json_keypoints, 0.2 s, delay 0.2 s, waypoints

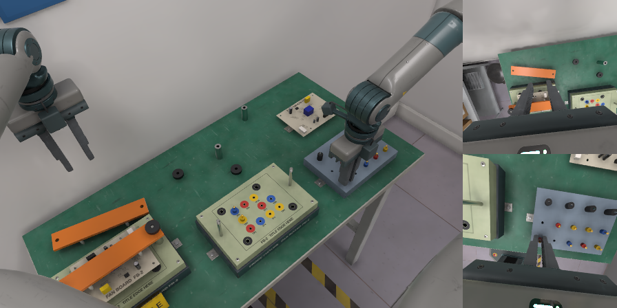R 423 -204 46, 0 0 -100, 6 -100 0, 10. L 697 334 260, 0 0 -100, 6 -100 0, 35. Base. Camera 106 295 819, 56 -31 -77, -56 -83 -7
{"right": {"points": [423.2, -203.8, 165.5, 422.3, -188.8, 45.5, 424.2, -219.2, 45.5]}, "left": {"points": [696.6, 334.1, 380.1, 698.8, 306.5, 260.0, 695.3, 361.9, 260.1]}, "base": [0.0, 0.0, 0.000]}

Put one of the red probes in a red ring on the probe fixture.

{"right": {"points": [427.1, -142.1, 239.2, 426.5, -132.0, 119.2, 427.8, -152.4, 119.2]}, "left": {"points": [695.9, 333.0, 380.5, 698.4, 305.9, 260.4, 694.9, 361.3, 260.7]}, "base": [-0.1, -0.7, 0.000]}
